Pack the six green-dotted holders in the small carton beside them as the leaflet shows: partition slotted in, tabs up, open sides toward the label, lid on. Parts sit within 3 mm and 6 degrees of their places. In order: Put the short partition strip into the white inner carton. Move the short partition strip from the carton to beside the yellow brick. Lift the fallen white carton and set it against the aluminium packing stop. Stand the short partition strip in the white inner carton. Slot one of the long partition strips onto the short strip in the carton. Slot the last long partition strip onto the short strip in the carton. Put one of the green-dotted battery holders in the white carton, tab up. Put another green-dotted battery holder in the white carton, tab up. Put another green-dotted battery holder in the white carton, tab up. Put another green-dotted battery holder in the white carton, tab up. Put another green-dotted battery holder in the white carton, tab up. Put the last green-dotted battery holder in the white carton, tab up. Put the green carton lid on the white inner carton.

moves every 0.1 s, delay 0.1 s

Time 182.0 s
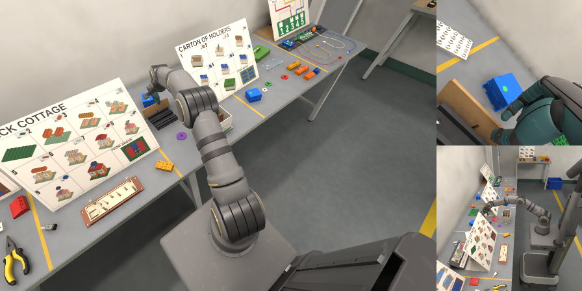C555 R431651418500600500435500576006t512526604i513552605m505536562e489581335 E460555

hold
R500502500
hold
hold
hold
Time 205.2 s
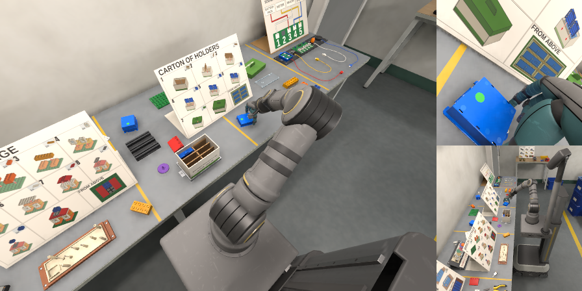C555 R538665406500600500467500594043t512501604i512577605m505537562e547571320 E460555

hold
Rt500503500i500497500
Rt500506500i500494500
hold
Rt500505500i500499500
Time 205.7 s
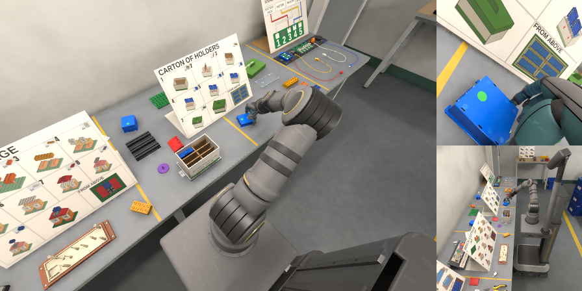C555 R538665406500600500467500594040t512503604i512575605m505537562e547571320 E460555

Rt500502500i500497500m500500499
hold
Rm500500498
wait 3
R499499500500501499500
R498491500501501496500
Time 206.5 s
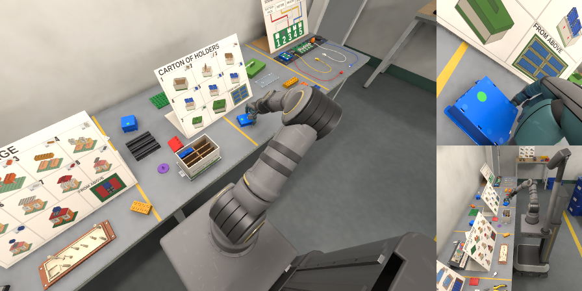C555 R538665406500600500467500594039t512504604i512574605m505537560e547571320 E460555

R495482499502500493500
R493473498504500490500
R491468497504500488500
R490460497504500488500
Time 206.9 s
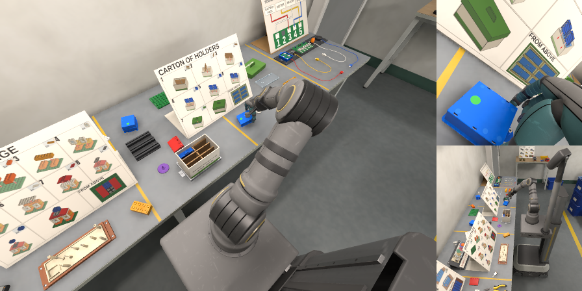C555 R537659406509600504467499594039t512504604i512573605m505537560e542566318 E460555

R490453496503501490500
R487447492501505494500
R482443486500510497500
R472442478500517499500t500504500i500497500m500500499
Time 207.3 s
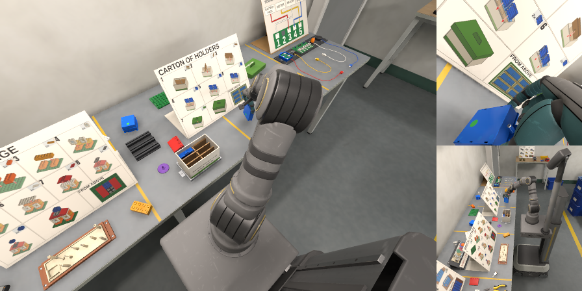C555 R534642404520598506470500596038t512504604i512573605m505537560e529556312 E460555

R464444471500523500500
R457448465499528500500
R454454461499531500500
R450464458499534499500
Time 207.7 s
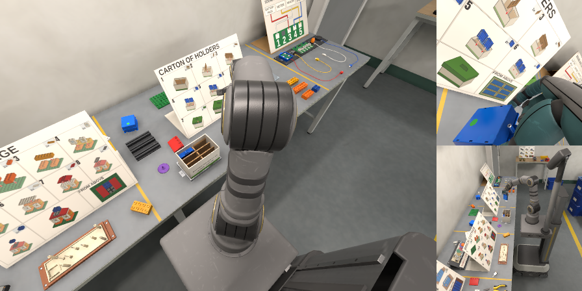C555 R521622393521598500497500600037t512505604i512573605m505537560e514548296 E460555

R447475456500537498500
R445490454500538498500
R445505454499538498500
R447520456499536499500
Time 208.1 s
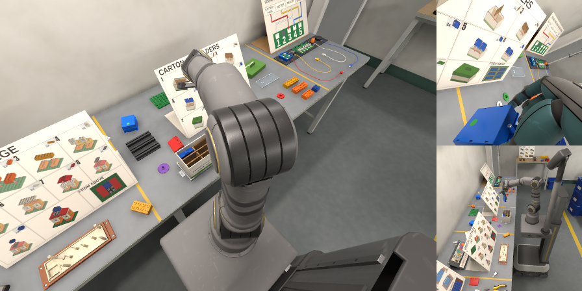C555 R502615377520598492541499591037t512505604i512573605m505537560e510546285 E460555

R451529460499533499500
R461530468499526499500
R472525476499519499500
R484515487499511500500
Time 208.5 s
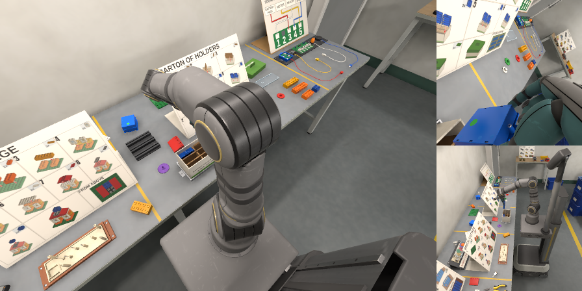C555 R485625362516597485573499568037t512505604i512573605m505537560e506547294 E460555

R493507494
hold
hold
R500500501499500500500
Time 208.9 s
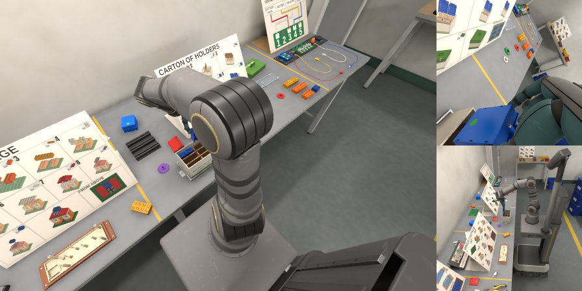C555 R483626360515597484576499565037t512505604i512573605m505537560e505548295 E460555

hold
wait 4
R501500501
hold
hold
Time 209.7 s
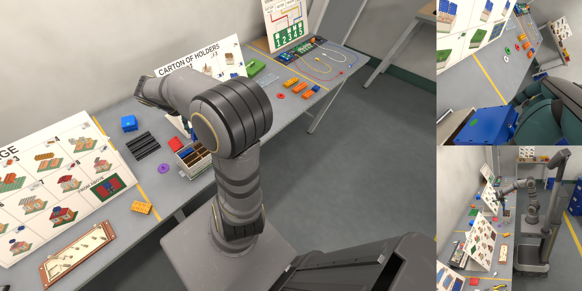C555 R483626361515597483576500565037t512505604i512573605m505537560e505548296 E460555

hold
R501506497500501498500i501495500
R502512495500501496500t500504500m500500499
R502517495501501496500
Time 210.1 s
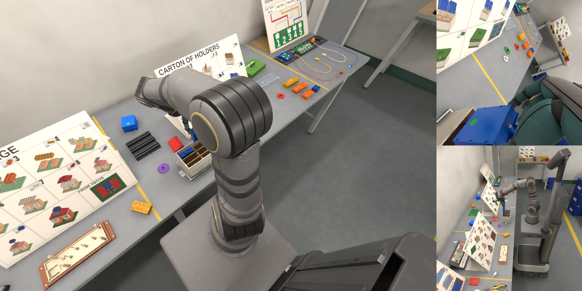C555 R484628360516597483576499565037t512505604i513573605m505537560e505548296 E460555

R501518498502500496500t500505500m500500498
R500517500
R499515500501500498500
R500512500e500502510
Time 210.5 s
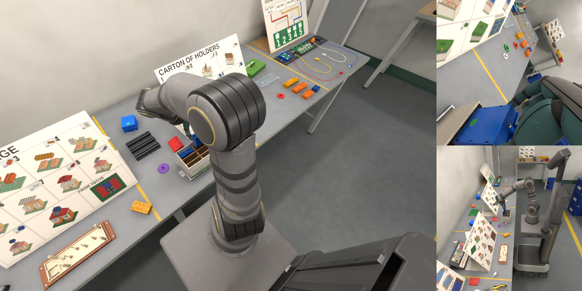C555 R484634359520597484576494564037t512505604i513572605m505537558e504549299 E460555

R500510500
R501508501
R500506501
R501505501499500502500
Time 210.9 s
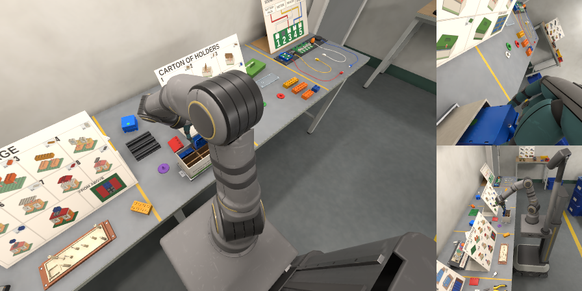C555 R484638359521597485576494564037t512505604i513572605m505537557e503550302 E460555

R502503502498500503500
R502502502
hold
Rt501505501
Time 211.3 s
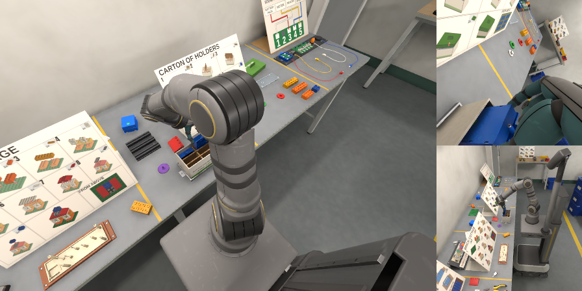C555 R484639359518597483577497564037t512505604i513572605m505537557e504550303 E460555

hold
hold
R499506503494500497500
R497511506489500494500t501504500
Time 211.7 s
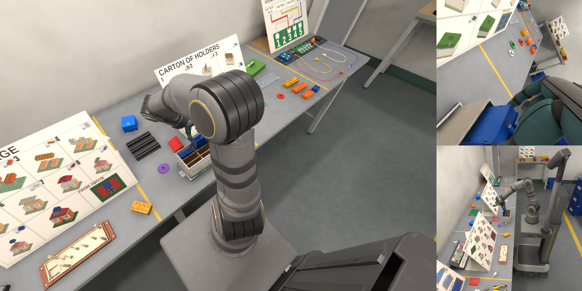C555 R484639359518597483577497564037t513505605i513572605m505537557e504550303 E460555

R496515507489500493500i500496501
R497514506493500495500t500502500i500497500
R499509503t500501500i500499500
Rt499500500i500500499
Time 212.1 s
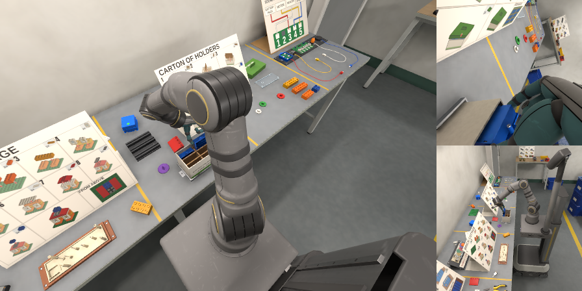C555 R484644361525592472577499564037t513505605i513573605m505537557e501554312 E460555

R500501500t499499500i500501500
Rt500498500i500502500
Rt500497500i500502500
Rt500498500i500502500
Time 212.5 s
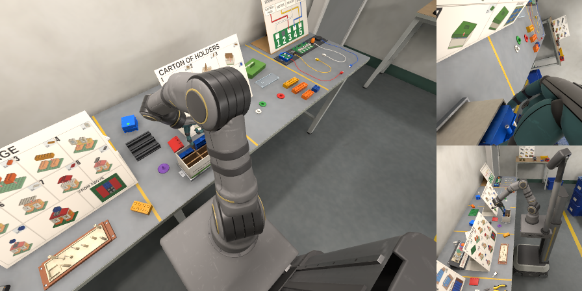C555 R483644361525592472576499564040t513503605i513575605m505537557e501555313 E460555

Rt500499500i500503500m500500502
Ri500502500m500500504
hold
Rm500500503
hold
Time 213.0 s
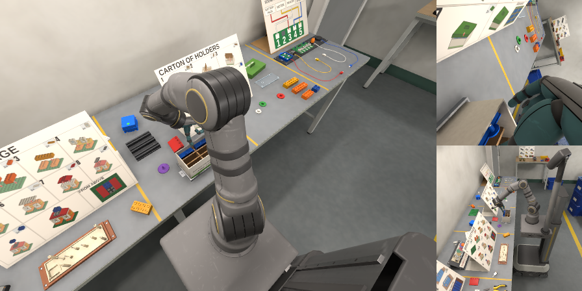C555 R483644361525592472576499564043t513502605i513577605m505536562e501555313 E460555

hold
R500490501
R499481500500499500500
R495476495499490499500
R490477488498479498500
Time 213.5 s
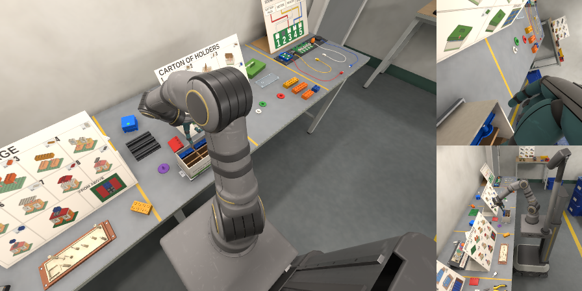C555 R483640361526593472576499565043t513502605i513577605m505536562e501554311 E460555

R486482483497470497500
R483486481497465497500
R481491482498463496500
R479493485498462496500
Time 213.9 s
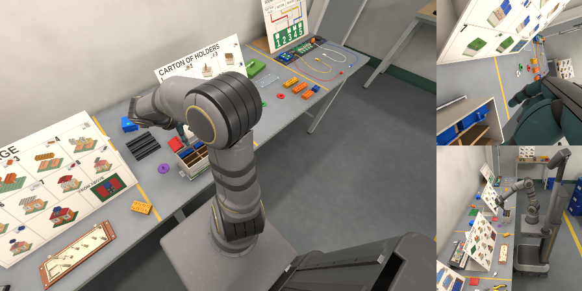C555 R478634355537591481547499588043t513502605i513577605m505536562e503549301 E460555

R477495489499462496500
R475496493499463496500
R472498497499463496500
R469500501500463496500
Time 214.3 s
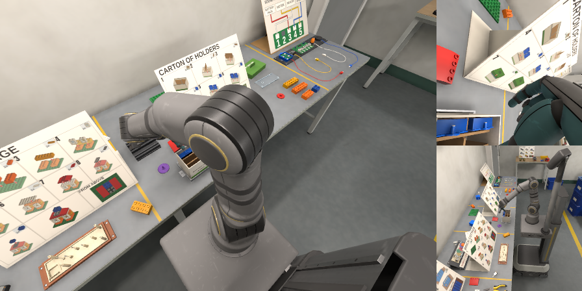C555 R469632352548588502497499600043t513502605i513577605m505536562e505547289 E460555

R467502505500462496500
R465503509501462497500
R463505514501462497500
R460506519502462497500
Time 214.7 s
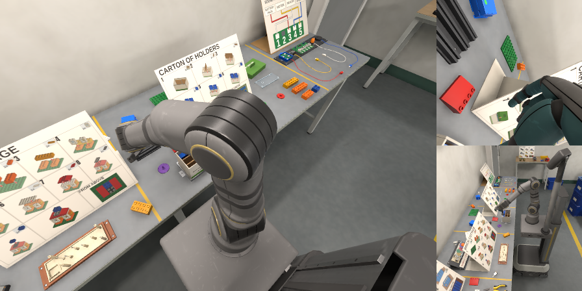C555 R458633355547586523457500590043t513502605i513577605m505536562e505547287 E460555

R456509524503462497500
R454511529503462498500
R452513533503462498500e492511542
R451514536503462499500
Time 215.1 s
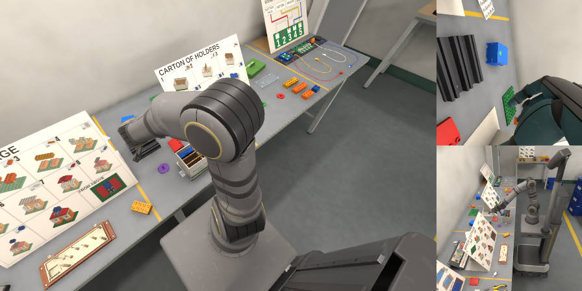C555 R442636364534583545421500561043t513502605i513577605m505536562e503548295 E460555

R449515541503463499500
R449516544503464500500
R452516545504468500500
R456516543503471501500
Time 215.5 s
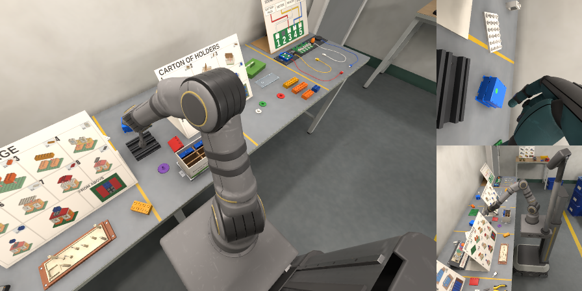C555 R423641378513580558402501520043t513502605i513577605m505536562e499555312 E460555

R456515544503473501500
R454514546503472502500
R455512543504473501500
R464511536503477501500
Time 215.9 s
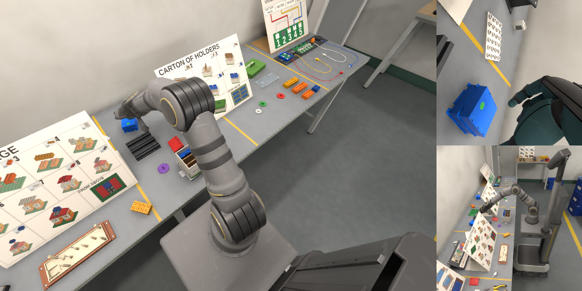C555 R405647394488578562402500481043t513502605i513577605m505536562e483570324 E460555

R477508525502485501500
R488504513
R496501506501498501500
R500499502
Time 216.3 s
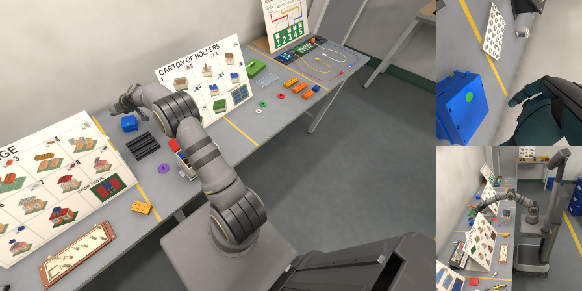C555 R398650400480577561405500468043t513502605i513577605m505536562e478579328 E460555

hold
hold
hold
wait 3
R502511502500499500500
